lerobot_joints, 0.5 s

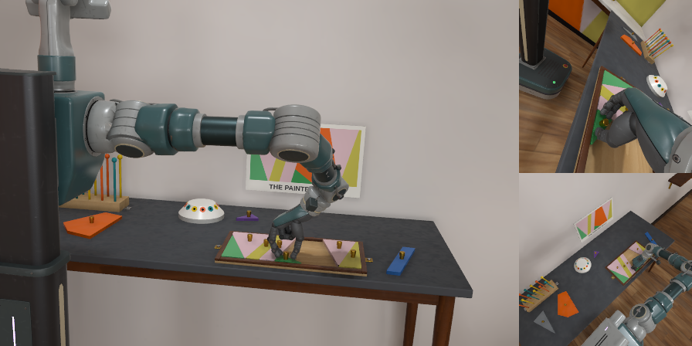R joints 53 97 -84 88 137 -64 -110, 319 -479 35, 2 -2 -100, 20 98 -1, 25, tips 16 26 125, 21 67 125, 4 66 125, -9 33 67, -20 34 61. Torso joints 661. Base. Camera -1034 -598 569, 96 14 -23, 15 -99 4
{"j1.pos": 52.6, "j2.pos": 97.4, "j3.pos": -84.3, "j4.pos": 87.8, "j5.pos": 137.4, "j6.pos": -64.1, "j7.pos": -109.9, "grip.pos": 26, "thumb_x.pos": 15.5, "thumb_y.pos": 26.3, "thumb_z.pos": 124.5, "index_x.pos": 21.2, "index_y.pos": 67.2, "index_z.pos": 125.5, "middle_x.pos": 4.2, "middle_y.pos": 66.2, "middle_z.pos": 125.0, "ring_x.pos": -9.3, "ring_y.pos": 32.8, "ring_z.pos": 66.9, "little_x.pos": -20.0, "little_y.pos": 34.1, "little_z.pos": 60.5, "t1.pos": 661.3, "forward.pos": 0.0, "left.pos": 0.0, "turn_left.pos": 0.0}

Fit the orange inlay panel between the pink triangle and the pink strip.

{"j1.pos": 53.9, "j2.pos": 100.4, "j3.pos": -81.0, "j4.pos": 92.2, "j5.pos": 136.0, "j6.pos": -65.7, "j7.pos": -105.3, "grip.pos": 27, "thumb_x.pos": 15.4, "thumb_y.pos": 26.4, "thumb_z.pos": 124.5, "index_x.pos": 21.2, "index_y.pos": 66.9, "index_z.pos": 124.8, "middle_x.pos": 4.1, "middle_y.pos": 65.9, "middle_z.pos": 124.2, "ring_x.pos": -9.5, "ring_y.pos": 32.1, "ring_z.pos": 67.5, "little_x.pos": -19.4, "little_y.pos": 34.2, "little_z.pos": 60.4, "t1.pos": 661.3, "forward.pos": 0.0, "left.pos": -0.2, "turn_left.pos": 0.0}
